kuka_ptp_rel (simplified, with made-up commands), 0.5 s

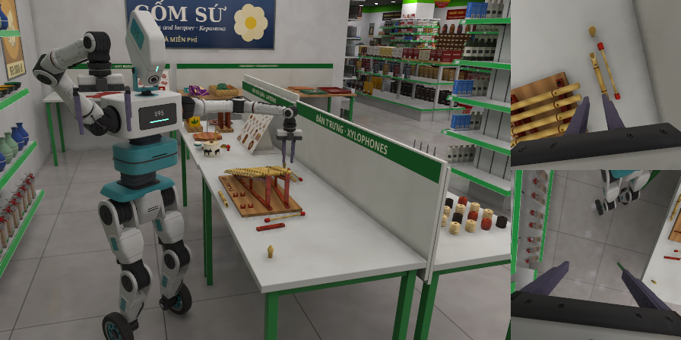R joints -17 138 27 70 -47 106 -145, 420 -429 447, 0 0 -100, 50 87 1, 128. L joints 75 77 -75 68 86 -90 -56, 423 611 106, -2 1 -100, 72 70 -1, 31. Torso joints 383. Base. Camera 1565 -1138 739, -58 75 -31, 79 62 2

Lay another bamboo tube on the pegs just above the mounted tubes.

R: PTP_REL {A1 0.06, A2 -0.03, A3 -0.01, A4 0.07, A5 -0.01, A6 0.00, A7 0.03}
L: PTP_REL {A1 -6.64, A2 -0.88, A3 -1.15, A4 -8.35, A5 3.22, A6 8.37, A7 0.95}
